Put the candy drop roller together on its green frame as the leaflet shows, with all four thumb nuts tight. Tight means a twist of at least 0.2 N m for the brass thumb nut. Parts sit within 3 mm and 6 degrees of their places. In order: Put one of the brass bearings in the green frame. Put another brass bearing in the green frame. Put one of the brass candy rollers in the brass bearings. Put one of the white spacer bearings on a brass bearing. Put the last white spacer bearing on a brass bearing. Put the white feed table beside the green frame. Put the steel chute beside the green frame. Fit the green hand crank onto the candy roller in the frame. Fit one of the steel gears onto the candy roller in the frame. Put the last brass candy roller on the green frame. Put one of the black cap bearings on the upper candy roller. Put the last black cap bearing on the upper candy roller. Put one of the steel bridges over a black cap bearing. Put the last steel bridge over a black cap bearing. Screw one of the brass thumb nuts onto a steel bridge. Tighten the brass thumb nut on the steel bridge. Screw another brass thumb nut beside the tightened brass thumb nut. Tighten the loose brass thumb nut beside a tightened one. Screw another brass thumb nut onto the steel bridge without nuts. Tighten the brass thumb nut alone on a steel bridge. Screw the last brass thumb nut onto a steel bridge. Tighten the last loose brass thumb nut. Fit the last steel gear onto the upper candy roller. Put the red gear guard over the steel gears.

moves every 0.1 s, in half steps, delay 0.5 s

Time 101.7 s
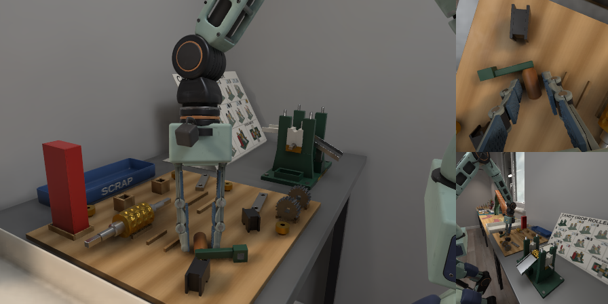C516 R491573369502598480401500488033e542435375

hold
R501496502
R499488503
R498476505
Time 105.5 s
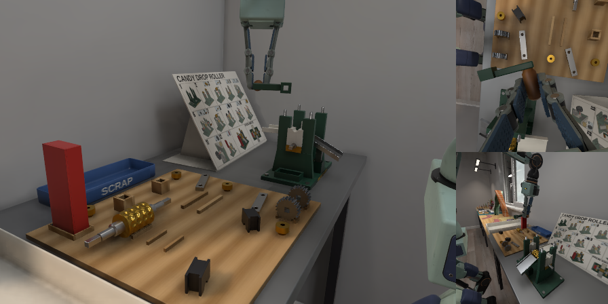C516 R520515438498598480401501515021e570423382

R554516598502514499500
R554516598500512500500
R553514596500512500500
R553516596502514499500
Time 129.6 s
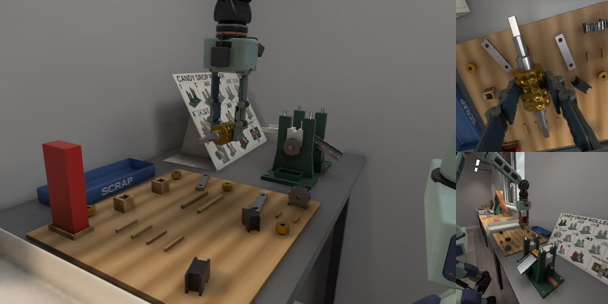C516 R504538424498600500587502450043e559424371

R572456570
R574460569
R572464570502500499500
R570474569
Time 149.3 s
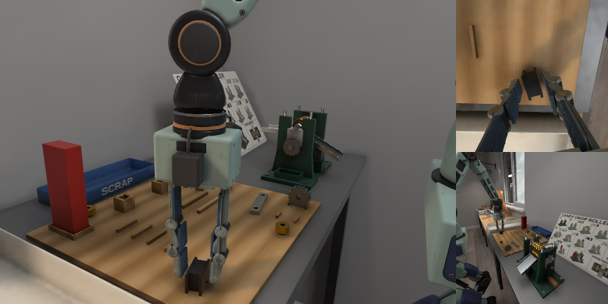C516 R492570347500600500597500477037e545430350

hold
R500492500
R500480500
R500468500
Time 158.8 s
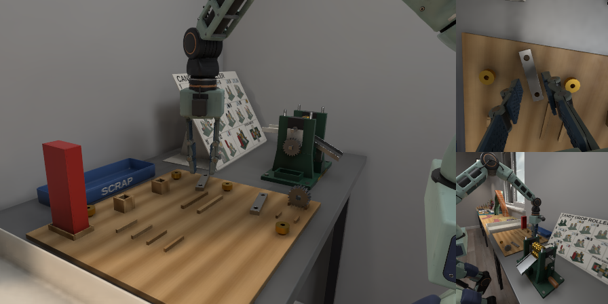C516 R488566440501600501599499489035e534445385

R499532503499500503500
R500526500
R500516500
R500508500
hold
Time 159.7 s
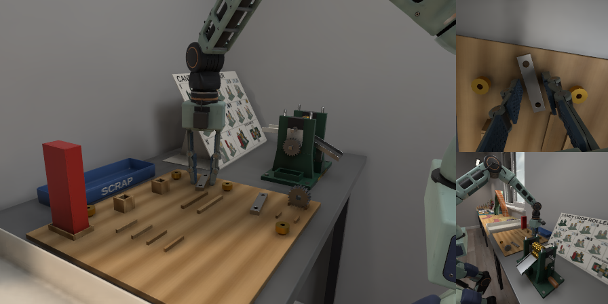C516 R488573441500600500599500489035e532449388

R500506500500500500490
R499506498500500500484
hold
hold
hold
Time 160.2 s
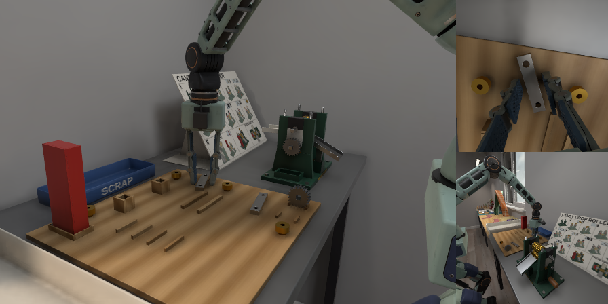C516 R488573441500600500599500489033e532449388

hold
R500500500
R500492500
R500476500
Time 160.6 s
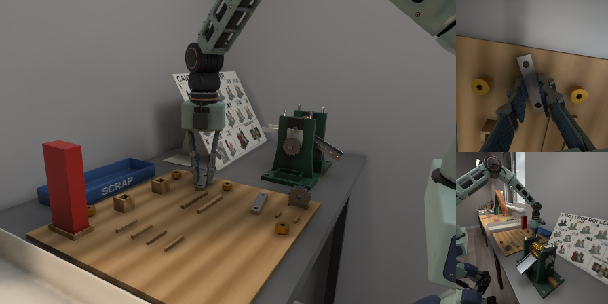C516 R488574441500600500599500489020e532449388

R500462500
R499462498
R499472498
R500484500
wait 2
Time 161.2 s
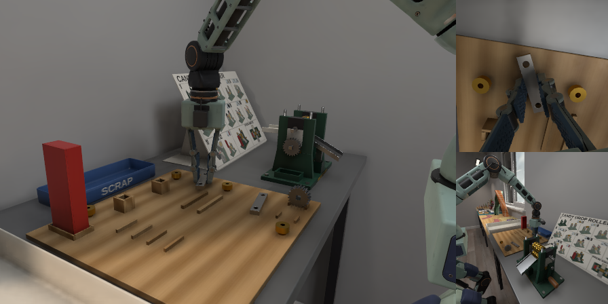C516 R488572441500600500599500489020e533448387

R500486500
R501468502498498501500
R506440503498494501500
R515420510500490500500
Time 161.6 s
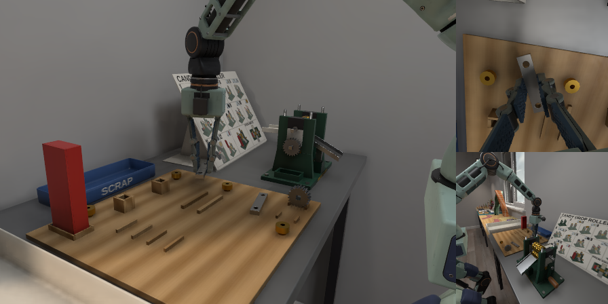C516 R488565441500600500599500489020e535445386

R530408518500484500500
R544408526500478500500
R559418536500472500500
R571430546499468498500
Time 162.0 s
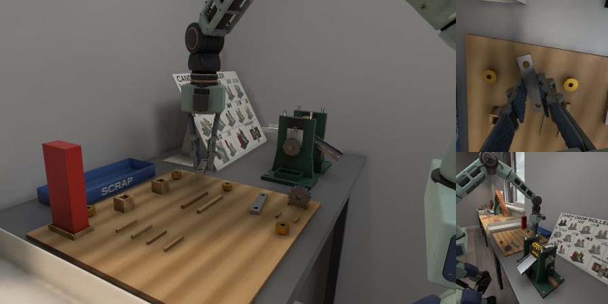C516 R488562441500600500599500490020e536444385

R582444551499464498500
R586456553500462500500
R589466554500462500500
R590472556499462498500
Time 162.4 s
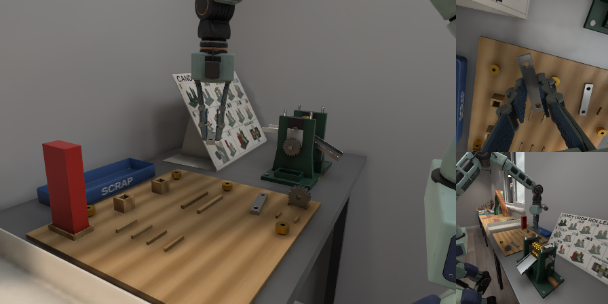C516 R494544444499600500600501502020e545435384

R591472557499462498500
R590472556500464500500
R590472556500462500500
R587474555502462499500
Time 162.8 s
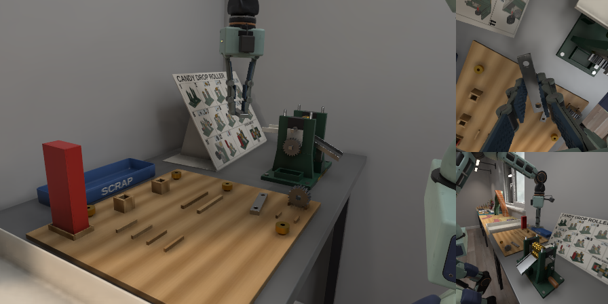C516 R511531455500600500596501528020e556430386

R583478552502464499500
R582484549500466500500
R576494547500468500500
R569506542500470500500
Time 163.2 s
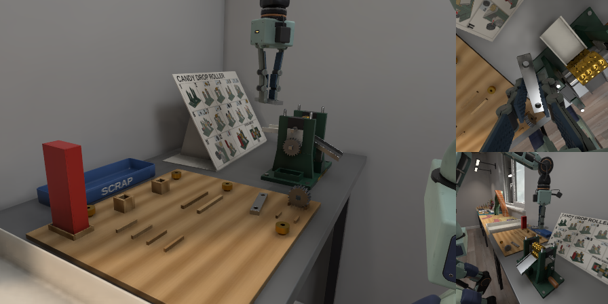C516 R531525467500600499584501554020e565428391

R555522534502476499500
R539534526502482499500
R521532514502488499500
R507522505
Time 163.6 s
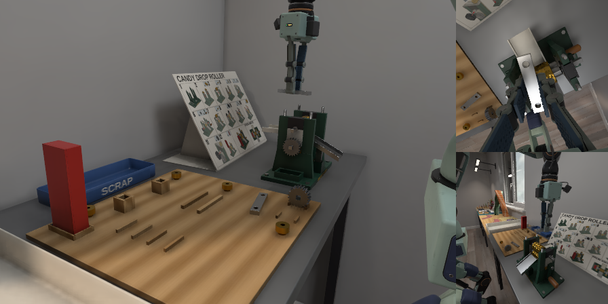C516 R550520478500600499566501575020e571429397

R502510499
hold
R500500500
hold
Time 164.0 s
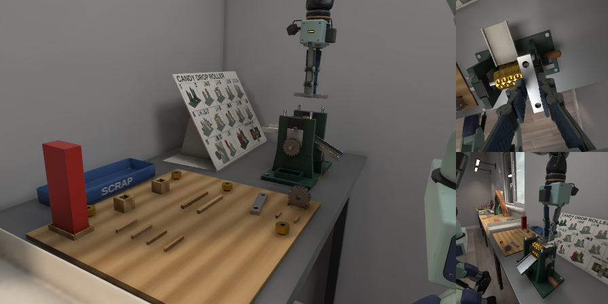C516 R562524486500600498551501586020e575432403

hold
R498504501
R497508504498500501500
R497510504
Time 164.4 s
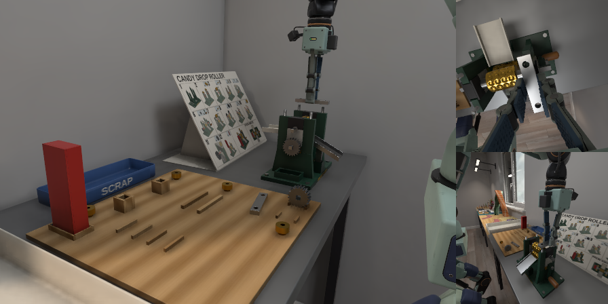C516 R563527487500600499549500587020e575432404

R499510503
R500508500
R500508500
hold
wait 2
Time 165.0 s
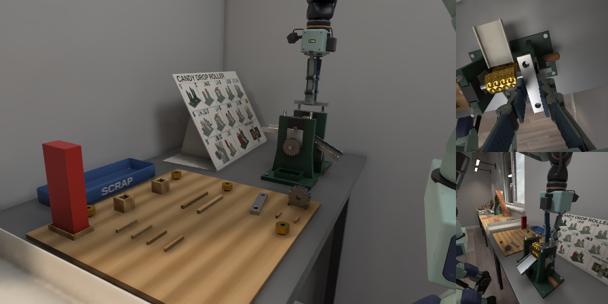C516 R563529487500600498549502587020e575433405

R502506499
R500514500
R500516500
R500512500
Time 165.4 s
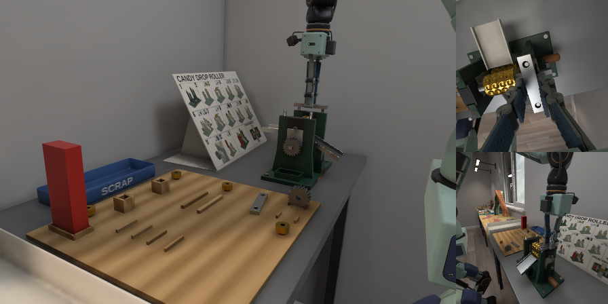C516 R563531487500600498549501587020e574434406

hold
R500502500500502500514
R500502500500502500509
R500502500500500500500
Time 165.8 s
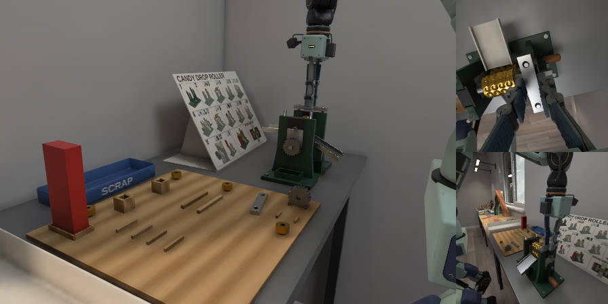C516 R563533487500600498549501587020e574434406

hold
hold
hold
R499488498500502500500
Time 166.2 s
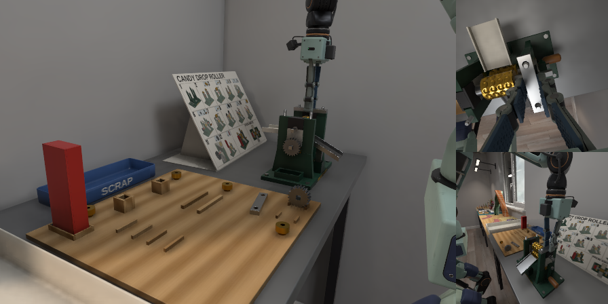C516 R563534487500600498550501587023e574434406

R496474493500506500500
R488462477500516500500
R478458460500526500500
R467464443500532500500
R461478433500536500500
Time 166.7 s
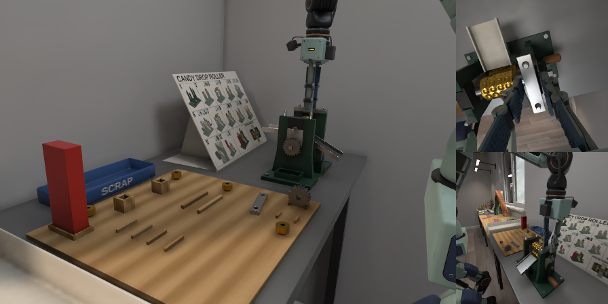C516 R563534487500600499550501587029e574434406

R459494425499538498500
R457502421499540498505
R456506419499540498500
R455508418498538501500
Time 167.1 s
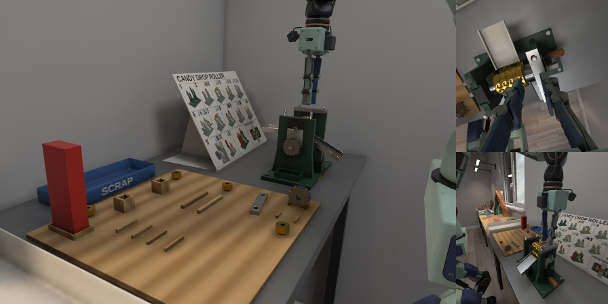C516 R560527483500600499560501580029e574431401

R456510419498538501500
R456510419499538498500
R454510420499538498500
R454510420498540501500
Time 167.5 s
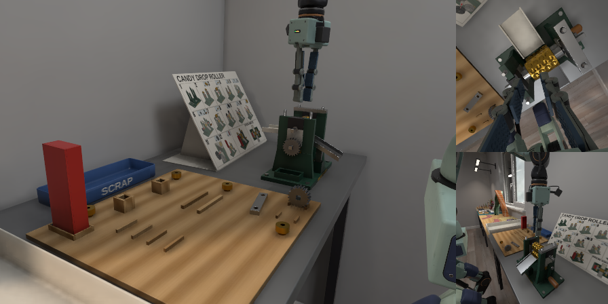C516 R551524467500600500580500560030e574424387

R456510419498540501500
R456512419500538500500
R458520423500536500500
R460530426498536501500
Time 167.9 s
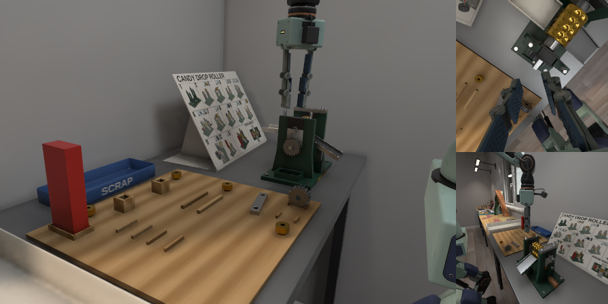C516 R542526449500600500594499534034e576420376

R465542437498532501500
R470552446500528500500
R476558456500522500500
R482562467498516501500
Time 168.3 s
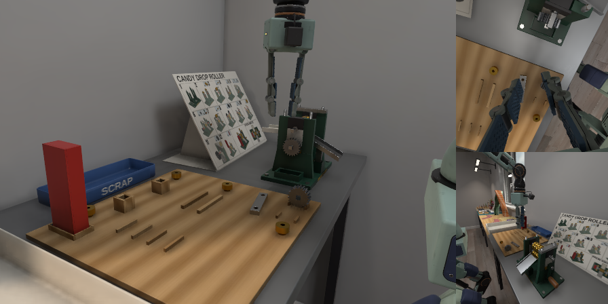C516 R532529432500600501600499506034e578418369

R488562477498512501500
R492560486501508502500
R495558491501506502500
R497556495
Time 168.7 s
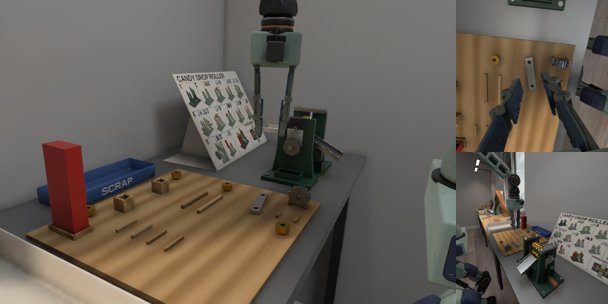C516 R524538417501600501598499482034e576418367

R498554496500502500500
R499548498
R500536500
R501522502
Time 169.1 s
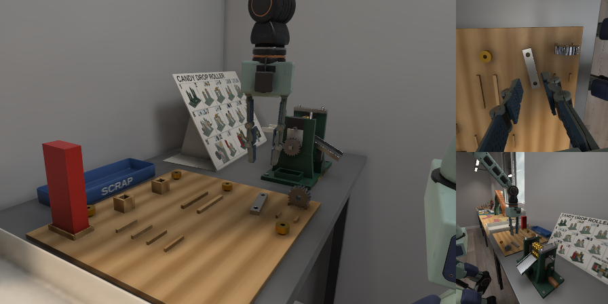C516 R521551412501600501596500472034e568421369

R502510499
hold
R500500500
hold
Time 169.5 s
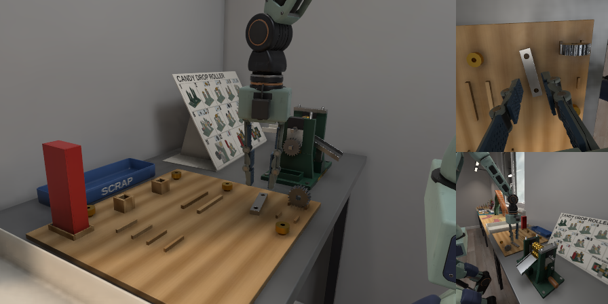C516 R520563411501600501595499470034e560424373

hold
R499510503
R500520504498500501500
R499530503
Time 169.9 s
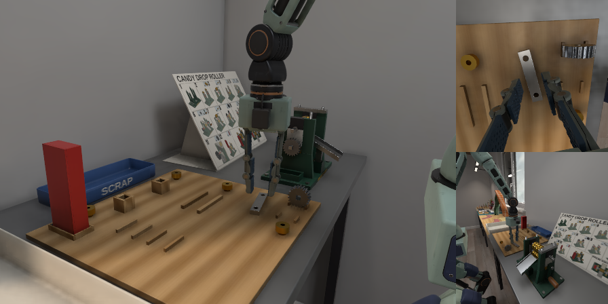C516 R520566411501600501595500470034e558426375

R499534503
R501528502
R500518500
hold
R500508500
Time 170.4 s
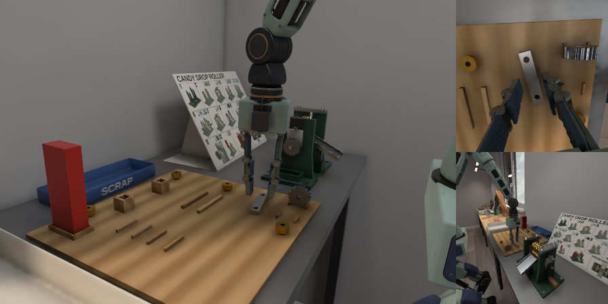C516 R520568411500600500596500470034e557427376

R500508500500500500490
R500508500500500500490
R500508500500500500490
R499508498500500500490
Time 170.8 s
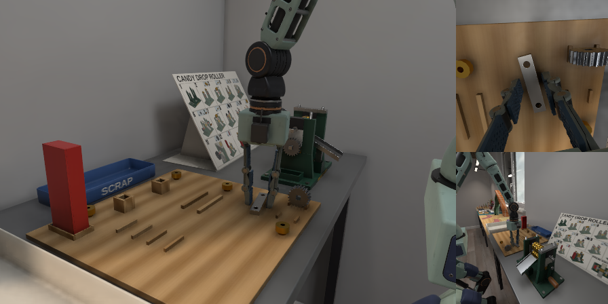C516 R520573412500600500595500470034e553429379

R499506498500500500490
hold
hold
R499506498498500501493
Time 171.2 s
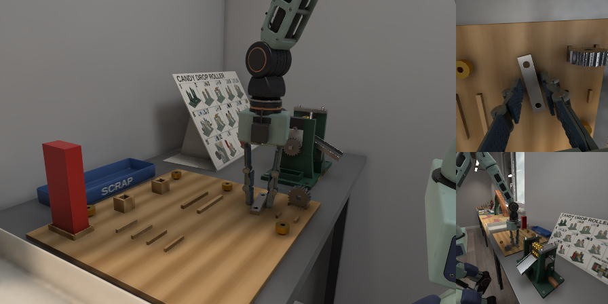C516 R520573412500600500595500470026e553429379

R499502498
R499494498
R499478498
R502464499
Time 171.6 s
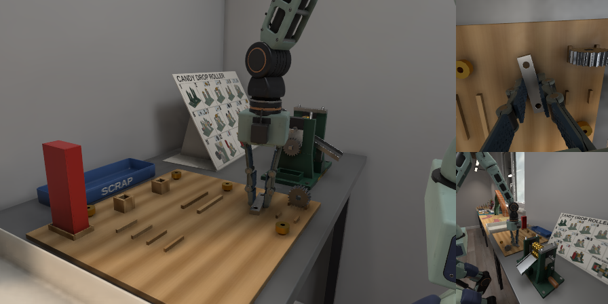C516 R520574412500600500595500470020e553429379

R500462500
R500472500
R500484500
hold
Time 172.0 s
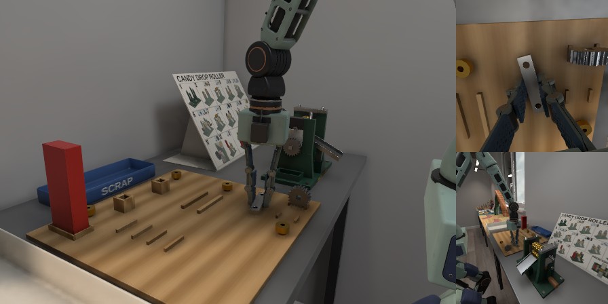C516 R520573412500600500595500470020e553429379

hold
hold
R502492504500494500500
R504484507500486500500
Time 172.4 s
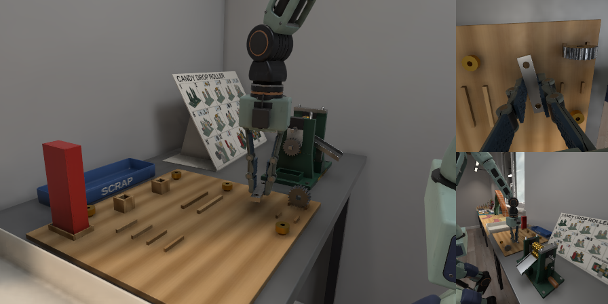C516 R520566412500600500595500470020e558426376

R512470521500474500500
R521456539500462500500
R531442556500452500500
R537436568500448500500
R540436574500448500500
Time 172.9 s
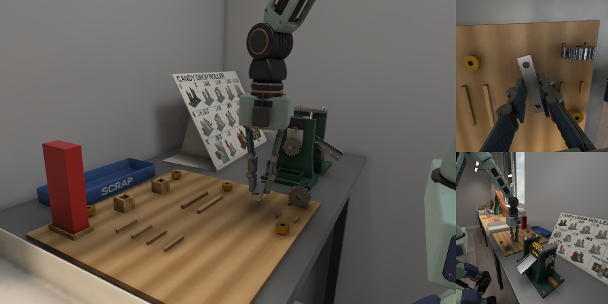C516 R520565412500600500596500472020e559425375

R540436574502446499500
R541436575502444499500
R540436574502446499500
R542436573502446499500
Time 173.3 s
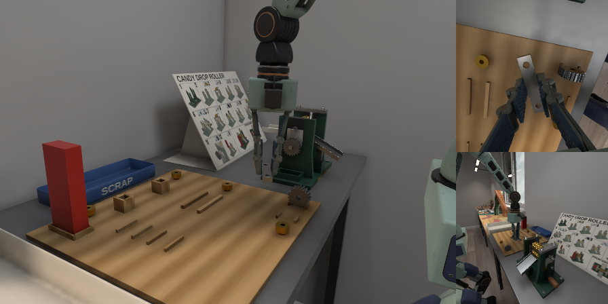C516 R525556420500600500600500499020e566423376

R540436574502446499500
R538440570500448500500
R537448567500452500500
R532474553502460499500
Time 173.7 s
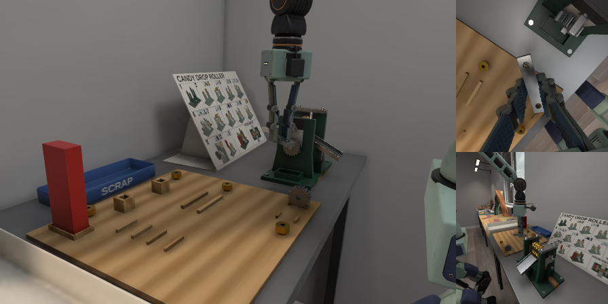C516 R534542436500600500592500539020e574421377

R522500540502468499500
R512516521502480499500
R504518507
R499510498500498500500
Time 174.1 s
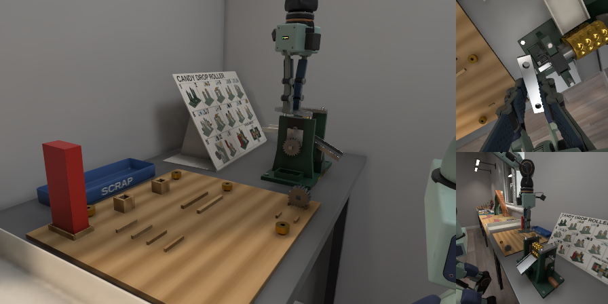C516 R543528452500600500570500571020e577421380

R497502499500498500500
hold
hold
R501504502
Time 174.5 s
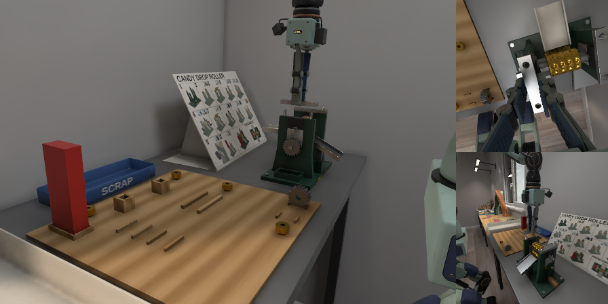C516 R548526461500600500551500586020e577423385

R500508504501502502500
R500510504
R501508502
R500508500502500499500
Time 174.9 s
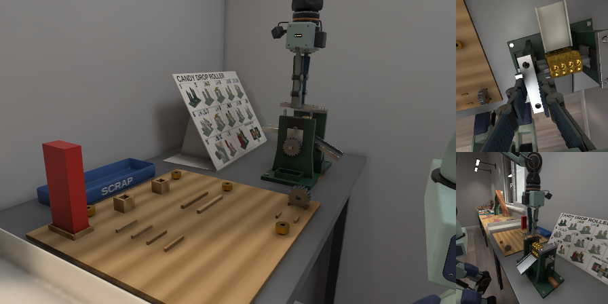C516 R548527461500600500550500587020e577423386

R500508500
hold
hold
hold
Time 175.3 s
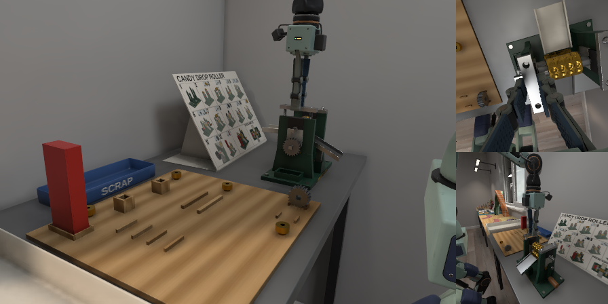C516 R548529461500600500550500586020e577423386

R500506500
R500514500
R500516500
R500512500
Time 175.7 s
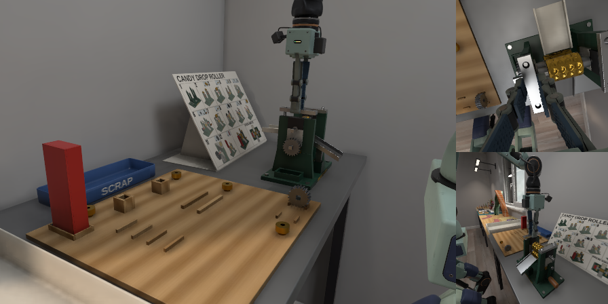C516 R548531461500600501550499586020e577423386

R500506500
R500504500500500500515
R500502500500500500509
hold
hold
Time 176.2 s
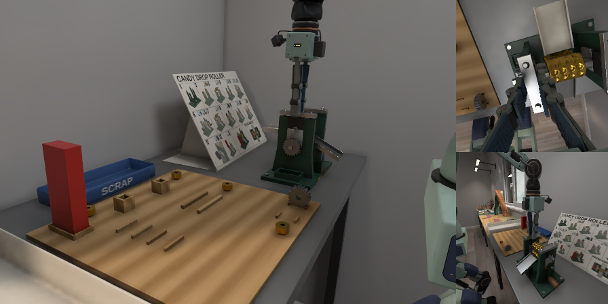C516 R548533461500600501550499586020e576424387

hold
hold
R500488500500498500500
R496472497500494500500
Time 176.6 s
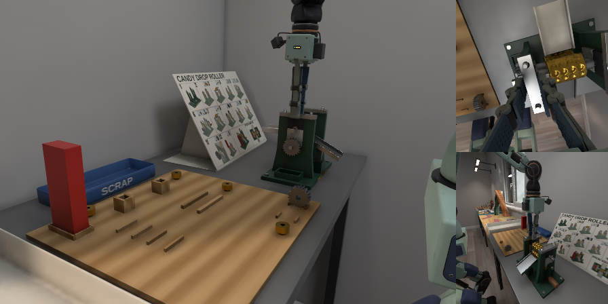C516 R548534461500600501550499586026e576424388

R483454489500484500500
R467450477500474500500
R451478465500464500500
R437514457500458500500
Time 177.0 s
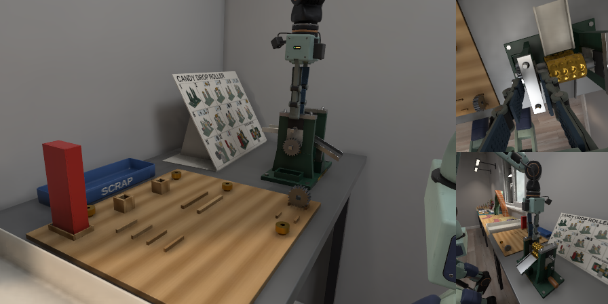C516 R548534461500600501550499587029e576424388

R430546452499458498500
R428562448497458499510
R429570450498458501500
R432572451500460500500
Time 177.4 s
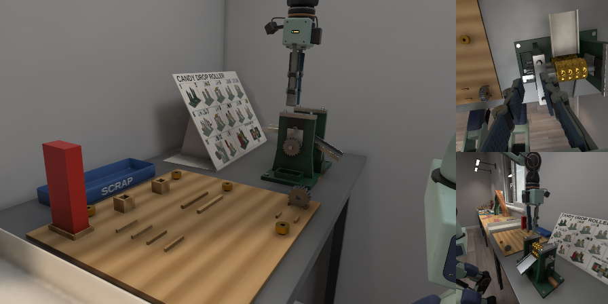C516 R543525458500600501537499593029e577422384

R432570451500460500500
R436568453500462500500
R441566459501466502500
R447564461499468503500
